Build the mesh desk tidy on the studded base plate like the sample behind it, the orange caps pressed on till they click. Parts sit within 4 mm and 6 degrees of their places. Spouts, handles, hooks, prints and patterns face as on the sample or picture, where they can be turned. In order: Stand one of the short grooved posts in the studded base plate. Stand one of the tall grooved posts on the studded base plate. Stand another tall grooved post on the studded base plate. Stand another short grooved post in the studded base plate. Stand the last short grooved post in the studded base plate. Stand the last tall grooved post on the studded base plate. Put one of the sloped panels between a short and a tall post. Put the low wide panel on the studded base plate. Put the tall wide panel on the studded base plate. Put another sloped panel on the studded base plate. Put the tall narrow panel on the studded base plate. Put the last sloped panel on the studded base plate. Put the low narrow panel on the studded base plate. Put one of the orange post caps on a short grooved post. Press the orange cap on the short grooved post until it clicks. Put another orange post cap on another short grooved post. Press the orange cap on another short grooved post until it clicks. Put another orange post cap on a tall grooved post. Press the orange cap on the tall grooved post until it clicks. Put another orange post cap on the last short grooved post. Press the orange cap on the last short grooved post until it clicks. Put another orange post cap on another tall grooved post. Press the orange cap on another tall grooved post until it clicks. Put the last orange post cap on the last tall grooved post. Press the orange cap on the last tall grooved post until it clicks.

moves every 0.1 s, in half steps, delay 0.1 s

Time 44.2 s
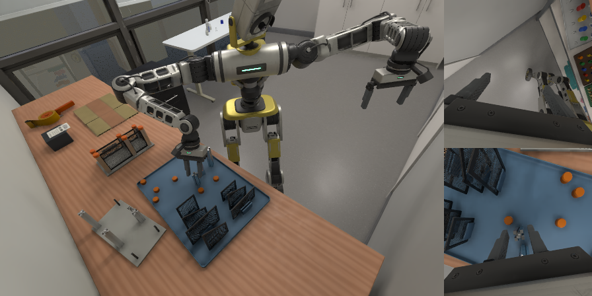C545 R451666381491594468403500526040e396589431 L626622410500600500400500497110e645581478

R500526500
R500512500
hold
hold
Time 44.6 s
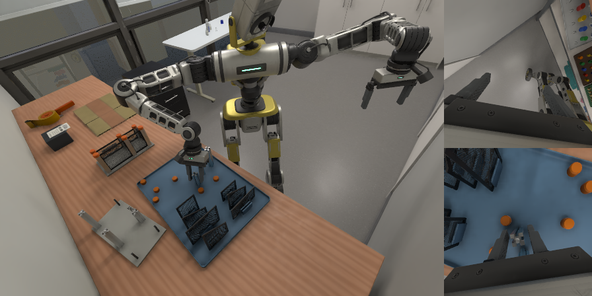C545 R451673381491594468403500526040e397592429 L626622410500600500400500497110e645581478

R500500500500500500460
hold
hold
hold
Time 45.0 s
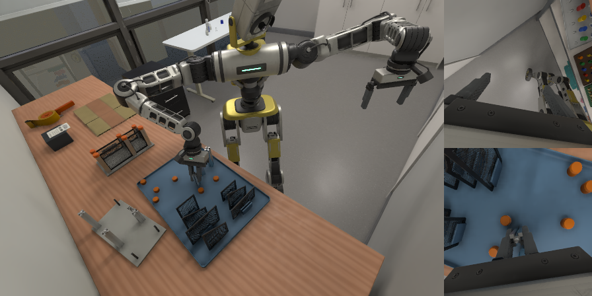C545 R451673381491594468403500526019e397592429 L626622410500600500400500497110e645581478

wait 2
R500486500
R496472496
R486464477500504500500e495480508
R474464456500508500500
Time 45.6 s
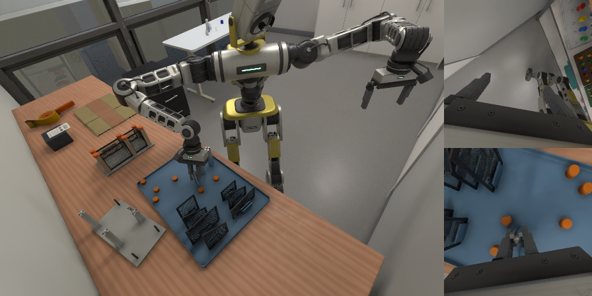C545 R451670381491594468403500526019e397591430 L626622410500600500400500497110e645581478

R461468436500510500500
R454472428500512500500
R451474421498512500500
R449478421498512500500
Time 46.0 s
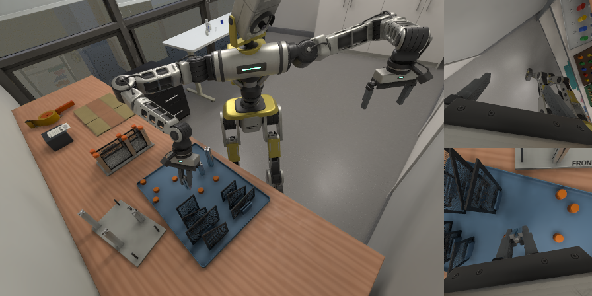C545 R443663369489594469405500533019e397588430 L626622410500600500400500497110e645580478

R449482419500514500500e518488474
R449486419500514502500
R449486419498514502500
R451488423498512500500
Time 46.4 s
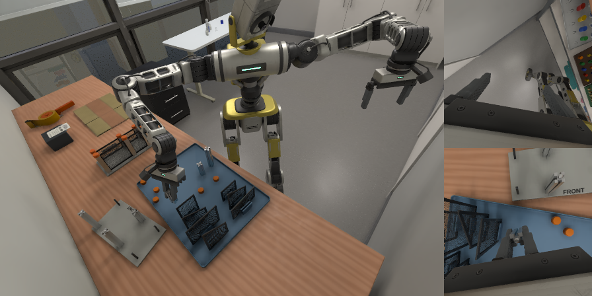C545 R432659351486594470409500542019e401586425 L626622410500600500400500497110e645581478

R454492430500512500500
R459496436500510502500
R468500451500508502500
R477502464498506500500
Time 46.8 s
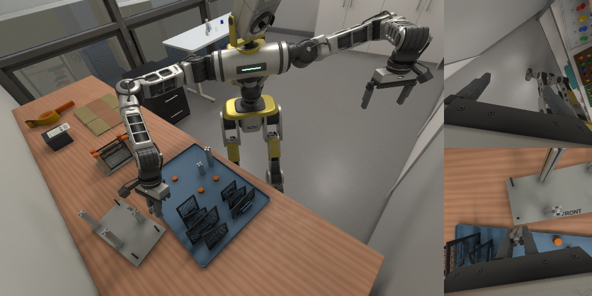C545 R422657336483594471413499549019e407587417 L626622410500600500400500497110e645581478

R486504479498504500500
R495506490
hold
hold
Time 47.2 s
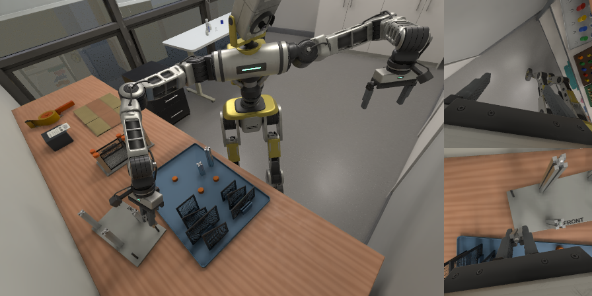C545 R419658331482594471415500552019e410588414 L626622410500600500400500497110e645581478

hold
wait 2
R496502500
R494504499500502500500
R496506500
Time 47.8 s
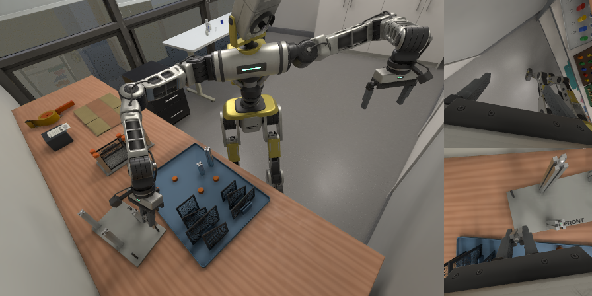C545 R418659331482594471415500552019e410589414 L626622410500600500400500497110e645581478

R500508500
R502508500
R500510500
R500512500
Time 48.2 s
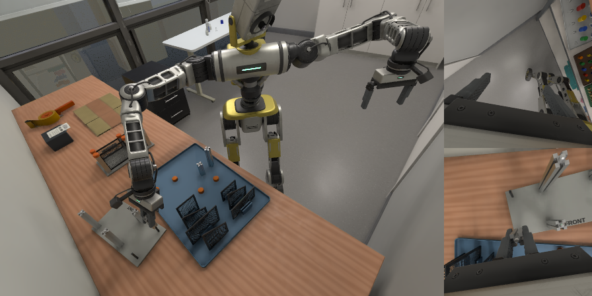C545 R418660331482594471415500553019e410589414 L626622410500600500400500497110e645581478

R500514500
R500516500
hold
hold
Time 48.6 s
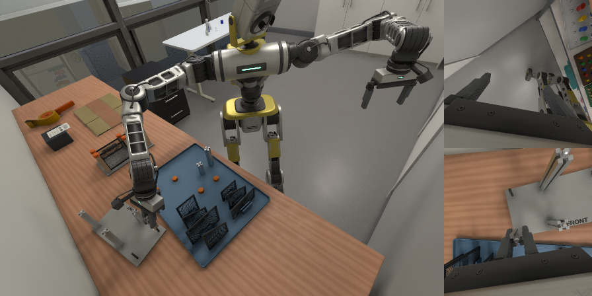C545 R418662331482594471415500553019e410590413 L626622410500600500400500497110e645581478

R498520500
R498534500
R498548500
R498552500
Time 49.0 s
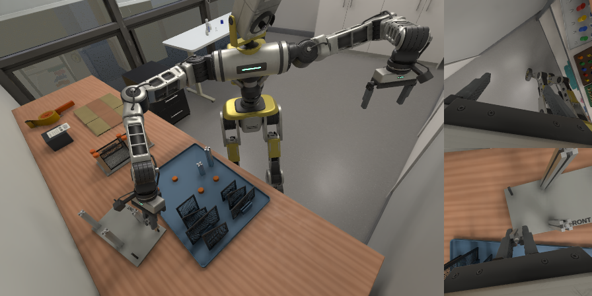C545 R418665331482594471415500553019e411591413 L626622410500600500400500497110e645581478

R498544500
R498532500e505506494
R498522500
hold
